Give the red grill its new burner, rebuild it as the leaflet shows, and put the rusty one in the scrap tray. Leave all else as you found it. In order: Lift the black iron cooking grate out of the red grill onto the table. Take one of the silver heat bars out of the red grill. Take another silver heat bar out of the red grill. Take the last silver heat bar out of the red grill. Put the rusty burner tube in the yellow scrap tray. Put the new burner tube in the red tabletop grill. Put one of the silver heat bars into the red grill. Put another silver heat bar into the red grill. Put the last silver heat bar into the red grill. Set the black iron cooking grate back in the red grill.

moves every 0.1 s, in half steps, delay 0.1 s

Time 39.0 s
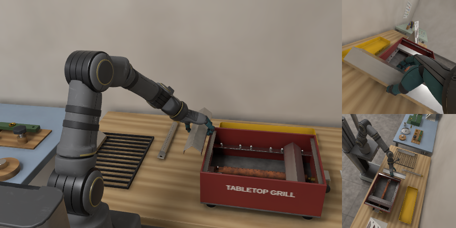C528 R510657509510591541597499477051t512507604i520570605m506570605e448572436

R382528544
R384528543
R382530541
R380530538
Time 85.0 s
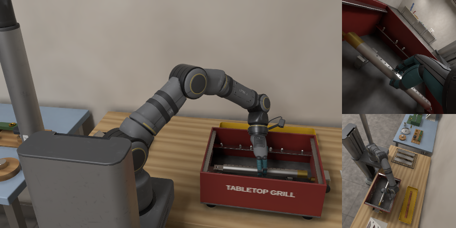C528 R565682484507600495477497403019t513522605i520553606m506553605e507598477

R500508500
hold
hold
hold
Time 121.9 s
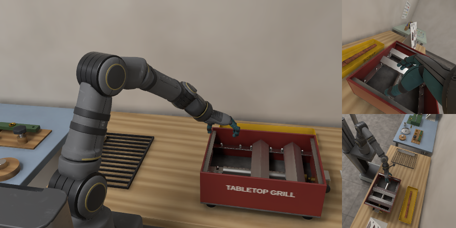C528 R528652500510591541597500477067t513499605i520579606m505579605e456571431

R384526547e476502515
R384526547497500503500e479504518
R387526547
R384526547
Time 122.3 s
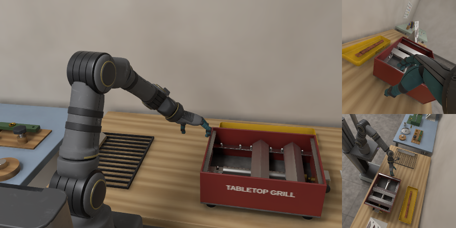C528 R507657508510591539597499477067t513499605i520579605m505579605e451572434

R383526545498500501500
R383526542
R385526541
R384526539498500501500
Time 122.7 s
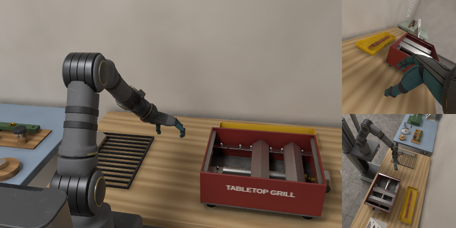C528 R486662517510592538597499477067t513499605i520579605m505579605e445574440

R382526538497500503500
R381526536
R382526535
R383526532498500501500
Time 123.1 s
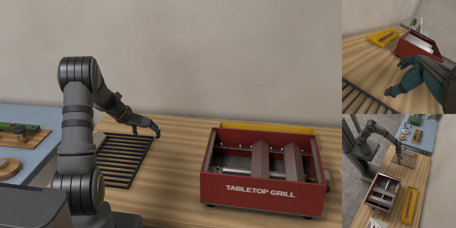C528 R464667524509592537597500477067t513499605i520579605m505579605e439580447

R383526532e463544540
R381526534497500500500
R382528535
R383528532498498501500
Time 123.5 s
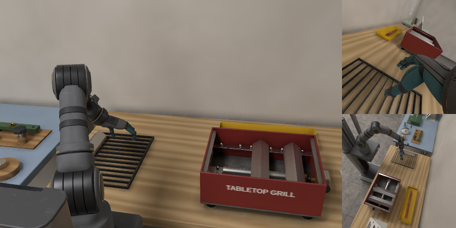C528 R443672530509593536597500476067t513499605i520579605m505579605e431589455

R383530532498498501500
R386532533
R393536532498500501500
R403538528
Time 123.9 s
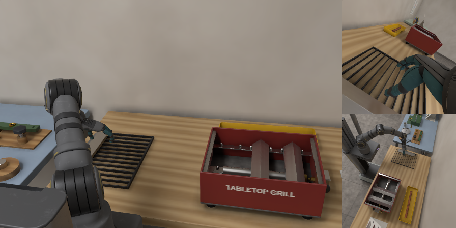C528 R421677536509594534597499477067t513499605i520579605m505579605e421604461

R429536519
R457530511
R482518507
hold
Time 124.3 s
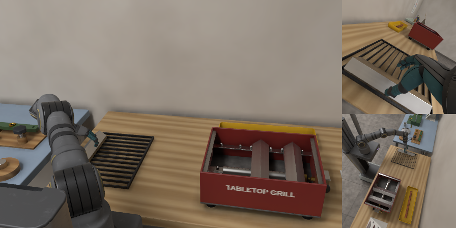C528 R409684540508594534597500477067t513499605i520579605m505579605e415617463

R501500502
hold
hold
hold
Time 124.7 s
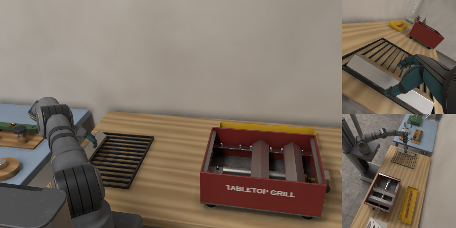C528 R408684540508594534597500477067t513499605i520579605m505579605e415617463

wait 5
R504510499498500501500
R504522499
R504530499
R502530499
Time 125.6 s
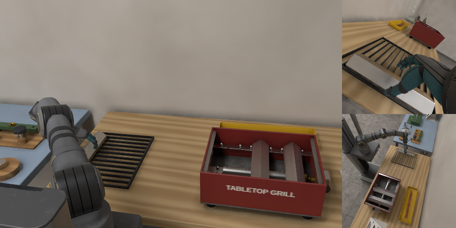C528 R409687540508594534597500477067t513499605i520579605m505579605e415619463

R502528499
R503526500t500502500i500498500m500497500
R503524500t500504500i500496500m500495500
R501520502t500504500i500496500m500495500
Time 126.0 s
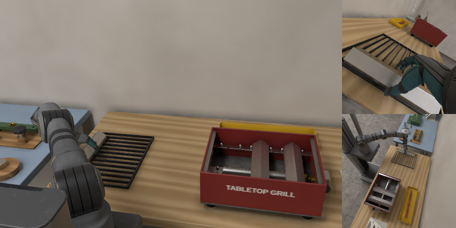C528 R409692540508594533597500477065t513501605i520578605m505578605e414622463

R500512500t500504500i500496500m500495500
Rt500504500i500496500m500495500
R502500499t500504500i500496500m500495500
Rt500504500i500496500m500500499
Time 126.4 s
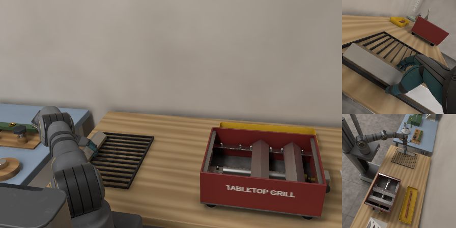C528 R409694540508594534597500477054t513505605i520572605m505572605e414624463

Rt500499500i500495500m500501500
Rt500503500i500499500m500497500
Rt500511500i499495500m500493500
Rt501519498i499492499m500490498
Rt501520498i499491499
Rt501520497i499490499m500489498
hold
R503496500
R507482499
R515464495
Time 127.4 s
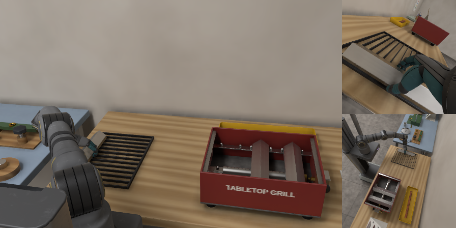C528 R409694540508594534597500477051t513507604i520570605m506570605e414623463

R544448486e533416498
R577442476
R603444467
R613450463
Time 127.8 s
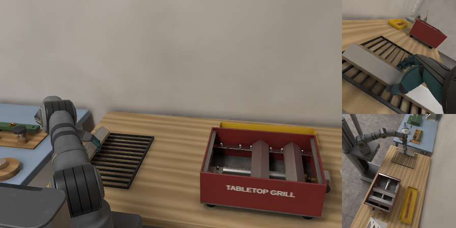C528 R417686537507594534597501477051t513507604i520570605m506570605e422605462

R619456461
R621458462
R625460461
R623462462e555440463
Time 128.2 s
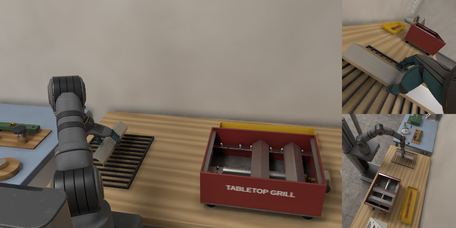C528 R439678530507594534597501477051t513507604i520570605m506570605e432590455

R624464460e554446462
R622464461
R621464459
R619462458
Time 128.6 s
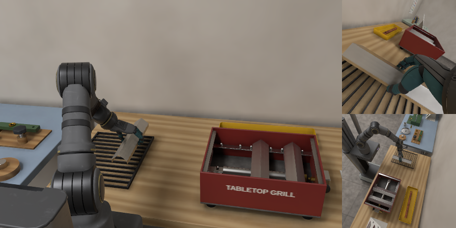C528 R461672523507594534597501477051t513507604i520570605m506570605e441580448

R620462455
R620464455
R620464455
R618464454
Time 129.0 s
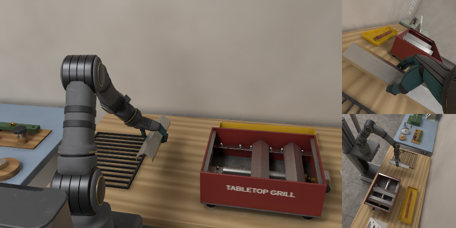C528 R482666515507594534597501477051t513507604i520570605m506570605e447574440

R619464451499500498500
R617464449
R617466449
R617466449
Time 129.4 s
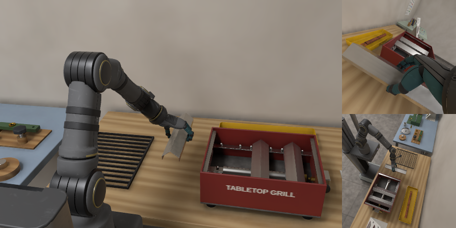C528 R504659506508594533597500477051t513507604i520570605m506570605e451571433

R619470451
R619474451
R614486452
R604500455500502500500
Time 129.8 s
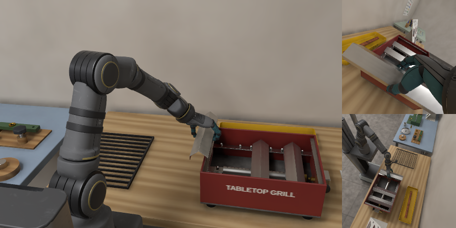C528 R525655496508594533597500477051t513507604i520570605m506570605e457571430

R575514467
R544524481
R519518492499500498500
hold
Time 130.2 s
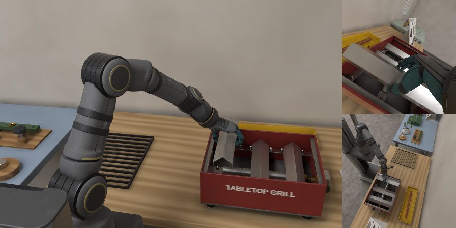C528 R538657491508594533597500477051t513507604i520570605m506570605e461573432

hold
hold
hold
hold
hold
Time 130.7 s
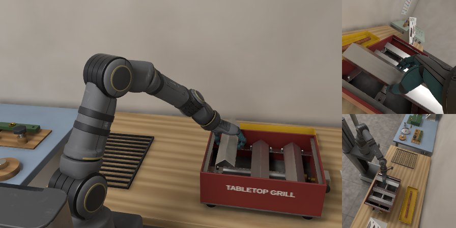C528 R538658490508594532597500477051t513507604i520570605m506570605e461573432

hold
R500500500
R498500501
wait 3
R502508499503500500500e509502498
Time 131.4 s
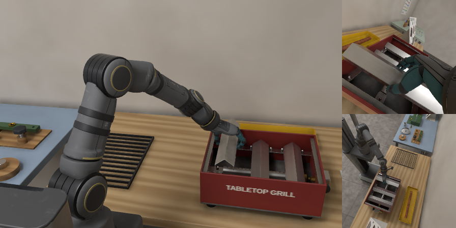C528 R538658490508594532597500477051t513507604i520570605m506570605e461573432

R503518500
R503526500
R501530502
R500538500
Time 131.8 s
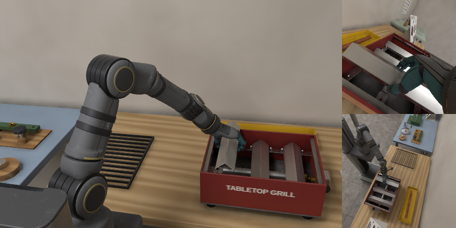C528 R538662491508594533597500477051t513507604i520570605m506570605e463574433

R499550498
R498552501
R500548500
R500538500
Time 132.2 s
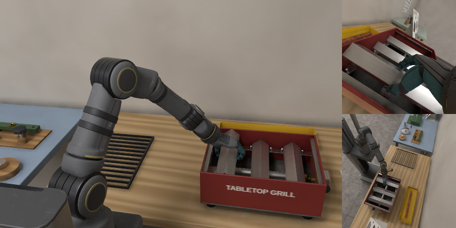C528 R538672491508594534597500477051t513507604i520570605m506570605e464578439

R499532498
R500526500
R500522500
R500514500
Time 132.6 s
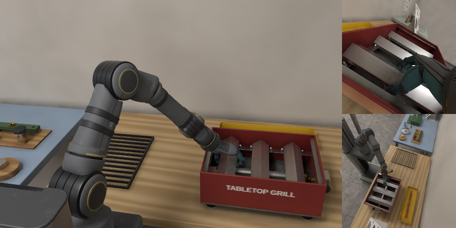C528 R538677491508594533597500477051t513507604i520570605m506570605e464581443

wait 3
Rt500510500i500495500m499494499
Rt499500500i499500500m500499500
Rt500499500i500501500m500501500
R500502500t500499500i500502500m500502500
Rt500499500i500502500m500502500
